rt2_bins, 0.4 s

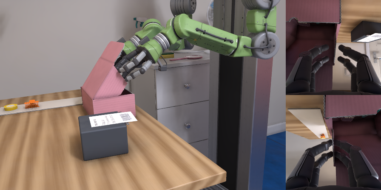R 508 -120 145, 84 -13 -53, 17 99 2, 0, tips 18 -7 146, 18 7 146, -18 7 146, -18 -6 146. L 516 70 157, 84 -11 -53, 13 99 0, 24, tips 18 20 146, 18 -20 146, -18 -20 146, -18 20 147. Base. Camera 877 833 310, -47 -84 -27, -86 50 -5

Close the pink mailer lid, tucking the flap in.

0 128 128 128 128 128 128 255 128 128 128 128 128 128 128 128 128 128 128 128 102 123 143 171 126 94 206 128 128 128 128 128 128 128 128 128 128 128 128 128 128 128
